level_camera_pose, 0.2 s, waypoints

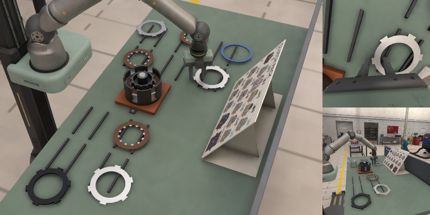R 129 1157 1274, 0 100 0, 100 0 8, 38. Base. Camera 1178, -1 73 69, 100 1 0
R532789569500600500600500508038 B500500500

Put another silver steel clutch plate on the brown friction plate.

R532790569501600500600499509038
